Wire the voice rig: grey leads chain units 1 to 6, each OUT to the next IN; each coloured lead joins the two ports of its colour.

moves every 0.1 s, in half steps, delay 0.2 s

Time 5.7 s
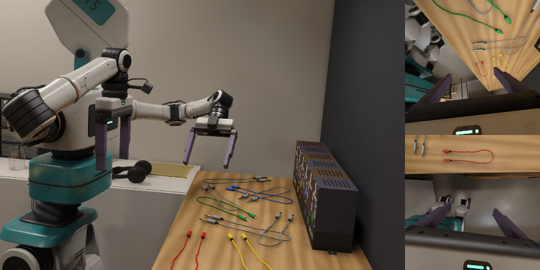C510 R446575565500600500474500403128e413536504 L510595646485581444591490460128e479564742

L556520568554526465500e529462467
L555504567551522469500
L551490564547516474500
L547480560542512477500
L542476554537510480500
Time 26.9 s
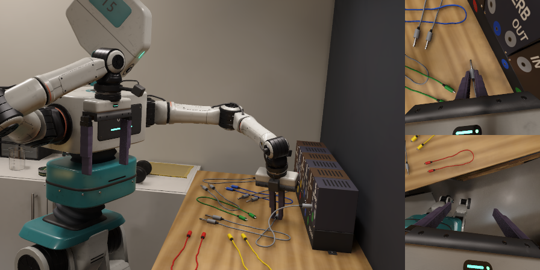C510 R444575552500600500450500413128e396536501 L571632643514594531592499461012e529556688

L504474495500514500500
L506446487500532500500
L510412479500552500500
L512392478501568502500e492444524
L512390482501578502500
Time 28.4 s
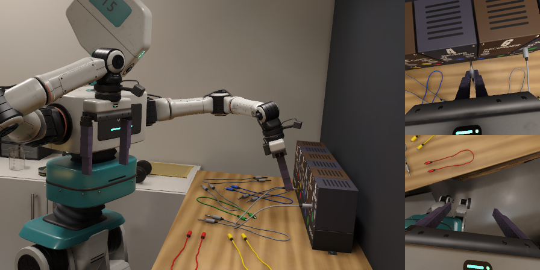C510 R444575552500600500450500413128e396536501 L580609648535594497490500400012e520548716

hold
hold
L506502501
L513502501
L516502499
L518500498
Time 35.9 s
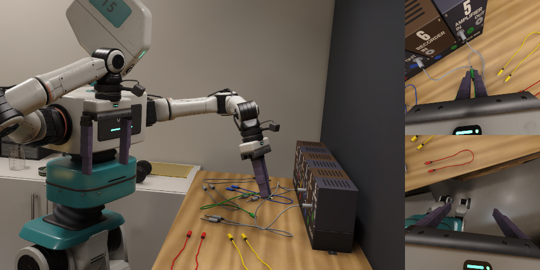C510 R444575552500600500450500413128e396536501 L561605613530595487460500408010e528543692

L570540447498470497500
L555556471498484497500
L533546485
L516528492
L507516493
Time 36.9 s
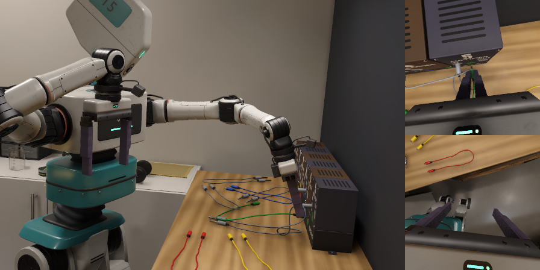C510 R444575552500600500450500413128e396536501 L580614597534594496490500401010e528548669

hold
L500500500499500498500
L500496500500500488500
L499490498499500477500
L496478498495500460500
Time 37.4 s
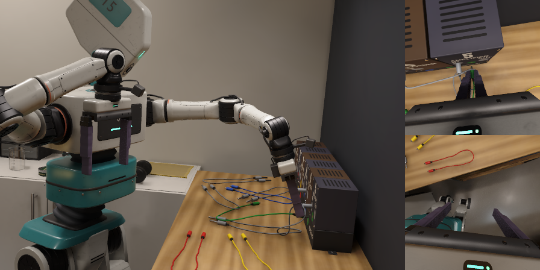C510 R444575552500600500450500413128e396536501 L580613597537593496490500401010e528547670

L490468499495502448500
L477468498496502457500
L467476500497500473500
L461490502
L457502504501500497500
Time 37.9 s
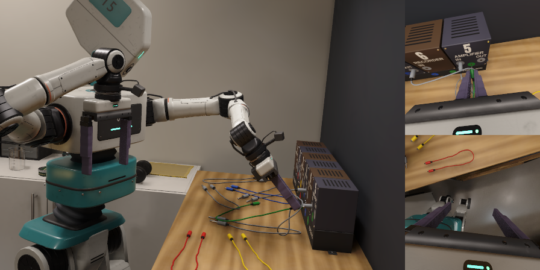C510 R444575552500600500450500413128e396536501 L575606597568573492489500401010e528544676

L458512506
L460518505
L463522505
L469522504
L479518504
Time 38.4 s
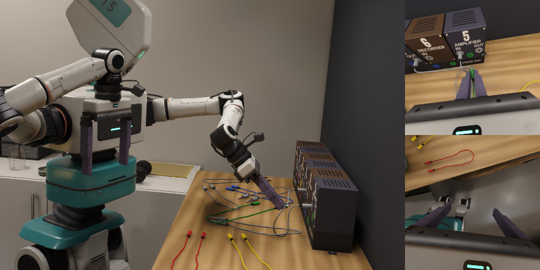C510 R444575552500600500450500413128e396536501 L564609599569572492489500401010e528544676

L487512502
hold
hold
L500500500
hold
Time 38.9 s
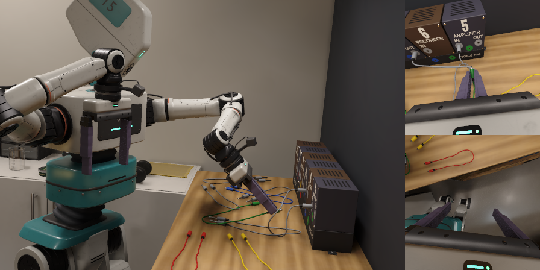C510 R444575552500600500450500413128e396536501 L560612599569572493489500401010e528545676

hold
L499506503500500507500
L498516504501500516500
L494528509502498529500
L492538513504498543500
L488542515505500552500
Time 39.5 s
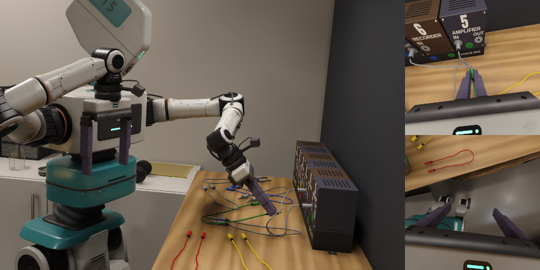C510 R444575552500600500450500413128e396536501 L560616600559580494490500401010e529546677

L481538515506500556500
L472524511503500546500
L467510507501500531500
L470502505501500516500
L481500503502500506500
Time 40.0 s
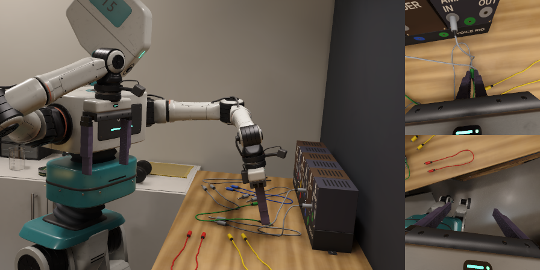C510 R444575552500600500450500413128e396536501 L554623604520598497490499401010e529550679

hold
hold
hold
L494500502501500502500
L485500503501500504500
L472502504501502509500
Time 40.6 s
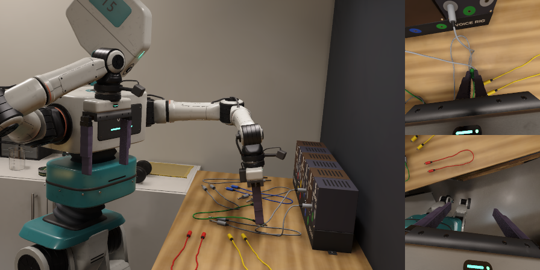C510 R444575552500600500450500413128e396536501 L551623604518598498490500401010e529550679

L462504508500500512500
L459504507500500512500
L462502508502500513500
L471502507
L482502505501500504500
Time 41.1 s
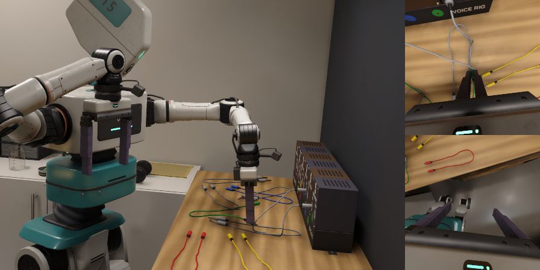C510 R444575552500600500450500413128e396536501 L542624606509600499489500401010e529551681

hold
L497500499501500502500
hold
hold
L501488497498500494500
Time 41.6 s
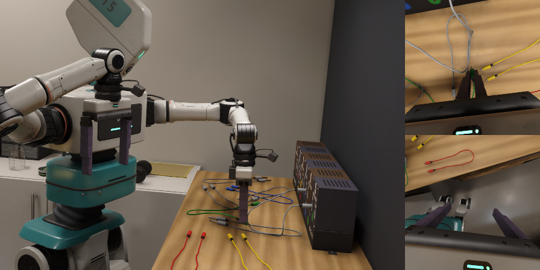C510 R444575552500600500450500413128e396536501 L539624606505600500489500401010e529551681

L503472493498500487500
L511450488496500476500
L521436481497500466500
L545446480497500466500
L568464480498500471500e496472486
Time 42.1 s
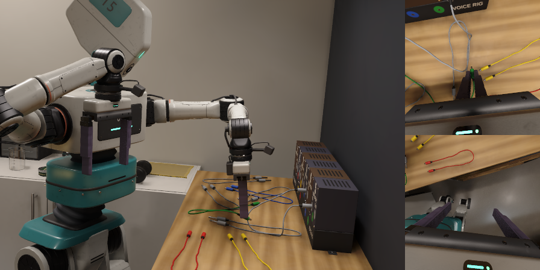C510 R444575552500600500450500413128e396536501 L540616604519598497489499401010e529546681

L582482480497500473500e497486485
L586494482498500475500
L586504485497500478500
L585510488497500481500
L579518494497500485500
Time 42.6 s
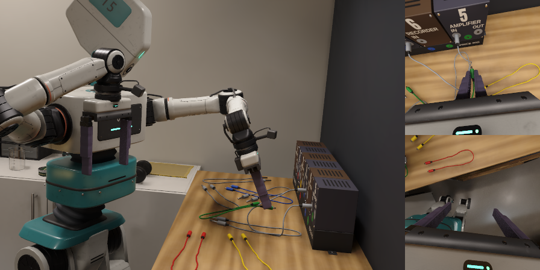C510 R444575552500600500450500413128e396536501 L560610599544590496490500401010e528543676

L570520497498502489500
L551514498
L532506498501500497500
L515502497
hold
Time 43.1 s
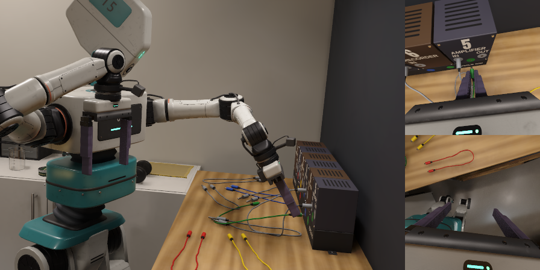C510 R444575552500600500450500413128e396536501 L579614597552585494489500401010e528547674

hold
hold
hold
L504498499
L512498500499500503500
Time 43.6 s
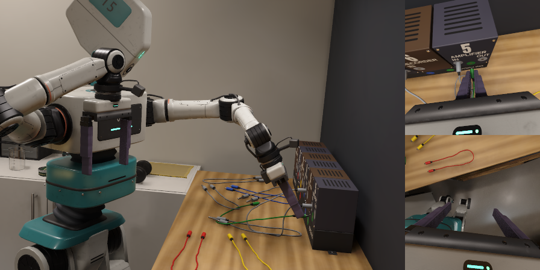C510 R444575552500600500450500413128e396536501 L580614597553585494489500401010e528547674

L518500498
L518500498
L519500497
L524500496
L532498498
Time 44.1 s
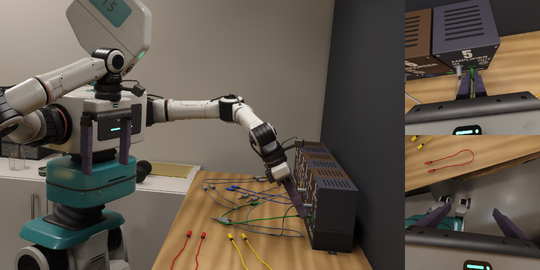C510 R444575552500600500450500413128e396536501 L583614597551586495489500401010e528547672

L536498496
L531498496
hold
hold
L532498498
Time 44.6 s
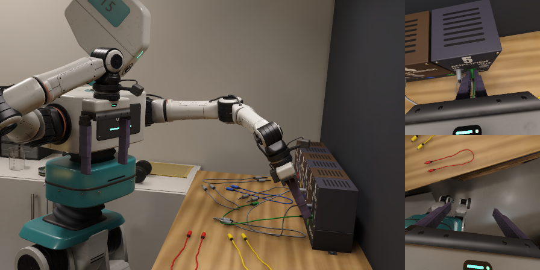C510 R443575552500600500450500413128e396536501 L585614597549587495489501401010e528548670

L538498497
hold
hold
hold
L513498498
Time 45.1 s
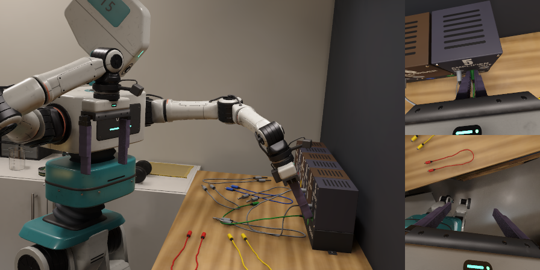C510 R443575553500600500450500413128e396536501 L586614597549587495490501401011e528548670

L498498501
L496498501
L496498501
hold
hold
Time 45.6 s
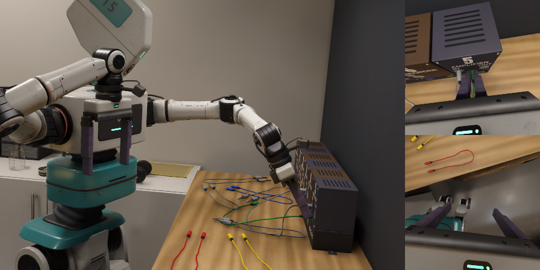C510 R444575552500600500450500413128e396536501 L586614597552585494489500401010e529548672

L496498501500500500511
hold
hold
hold
L497498499
L488488500
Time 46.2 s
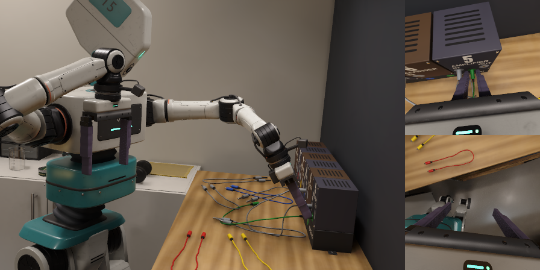C510 R444575552500600500450500413128e396536501 L585613597552585494489500401021e528548672

L476472504500498500500
L456452517500496500500
L439440535499492503500
L441454567501482504500
L452478595501474509500
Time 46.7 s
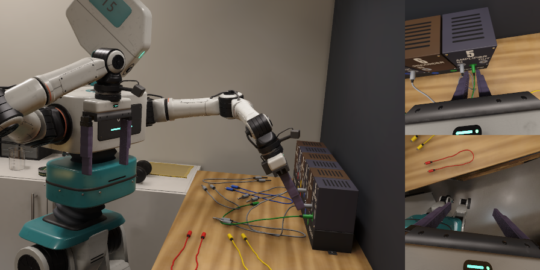C510 R444575552500600500450500413128e396536501 L576604600552586495492499400021e528542678

L462500611499470510500
L470508615499470510500
L472512618500468512500e484500582
L472512618499468510500
L469514618499468510500
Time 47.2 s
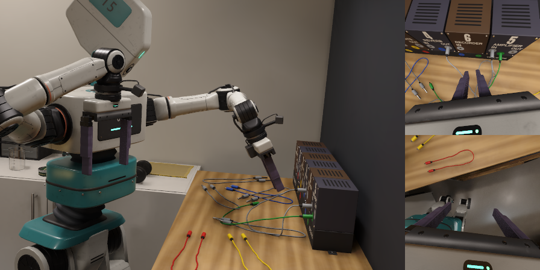C510 R444575552500600500450500413128e396536501 L566602630545589507519499402021e526541699

L469514618499468510500
L471512617498470508500
L472512614498470508500
L475520605498470508500
L480532587498474508500
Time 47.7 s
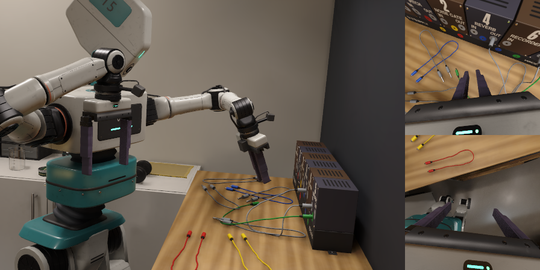C510 R444575552500600500450500413128e396536501 L558606662534593517546499411021e516546723

L487536554499482506500
L495532518499490503500
L499520503
hold
hold
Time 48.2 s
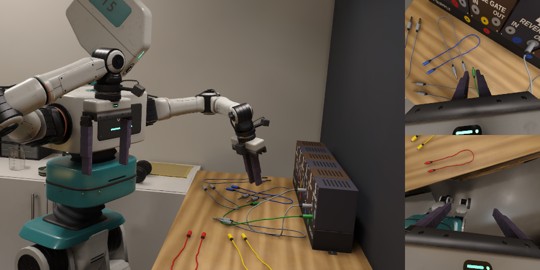C510 R444575552500600500450500413128e396536501 L555613674527594520559500419021e510550731

hold
hold
L500514500
L500530500500502500500
L501548502
L503560501
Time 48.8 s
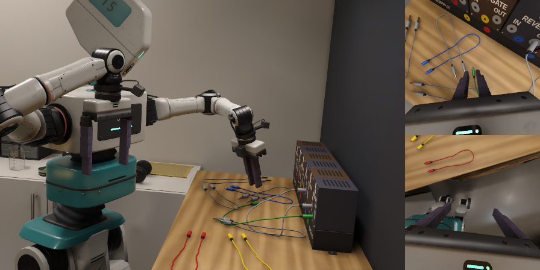C510 R444575552500600500450500413128e396536501 L555617674527594520558500419021e510551731

L503560501502502499500
L500550500e504504495
L500534500
L500520500
hold
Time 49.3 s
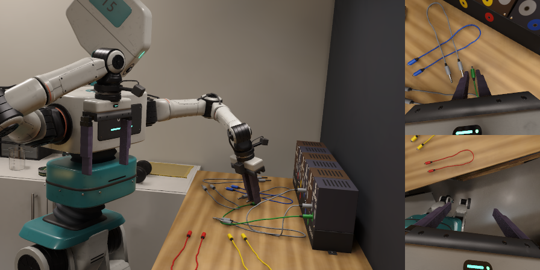C510 R444575552500600500450500413128e396536501 L556631674528594520557500418021e512553730

L500504500
hold
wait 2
L500500500499500498478
hold
hold
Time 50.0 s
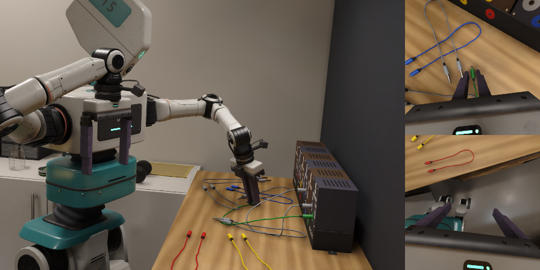C510 R444575552500600500450500413128e396536501 L555632674529594520557500418021e511553730

hold
hold
hold
L502490499
L505476492500504500500
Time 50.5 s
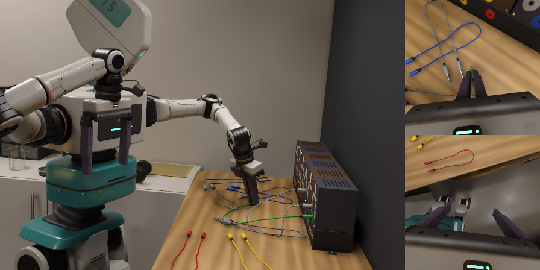C510 R444575552500600500450500413128e396536501 L555632675529594520557500418010e511553730

L506450484501510502500
L510422475501514502500
L517406460500518500500
L522406443500524500500
L527426425500530500500
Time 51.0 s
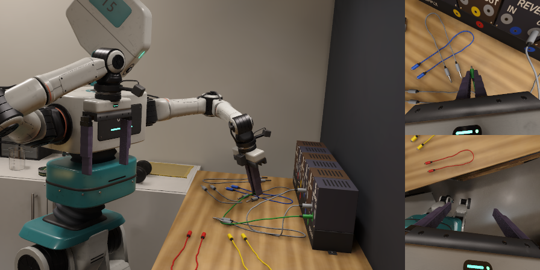C510 R444575552500600500450500413128e396536501 L558616669530594516548500412010e513550728

L533452407500534500500e537466435
L537472395500536500500
L539482391499538498500
L539488388499538498500
L541490390499538498500
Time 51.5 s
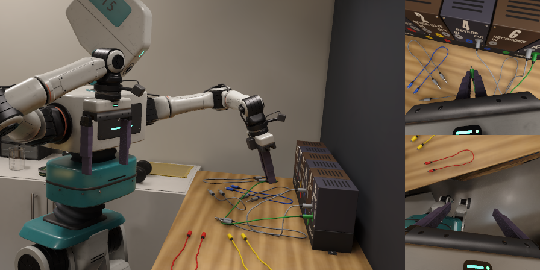C510 R444575552500600500450500413128e396536501 L567603643533594506518500402010e522542710

L541512402499534498500
L542548422499526498500
L539578450499516498500
L535592480499508498500
L524582496
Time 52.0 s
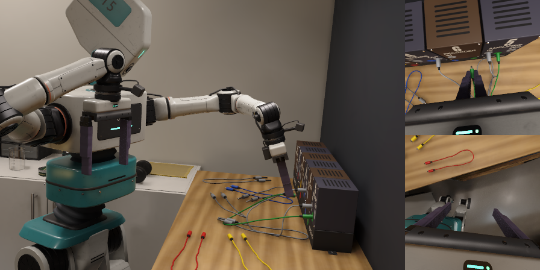C510 R444575552500600500450500413128e396536501 L577611619534594498491501400010e528545691

L516558502
L508532502
hold
hold
hold
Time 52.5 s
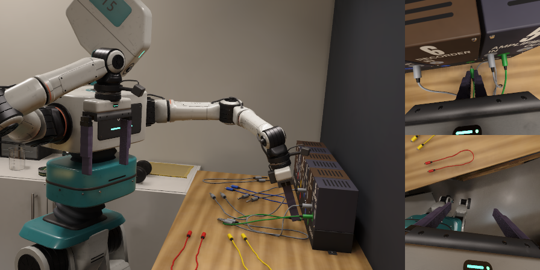C510 R444575552500600500450500413128e396536501 L581624618534594497489500401010e529551689

hold
L500500500
hold
hold
L507502500e499492498
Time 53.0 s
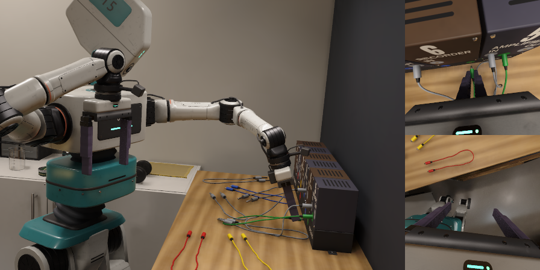C510 R444575552500600500450500413128e396536501 L581624618534594497489500401010e529551689

L514502500499500498500
L517500501
L519500500
L521500499
L522498497
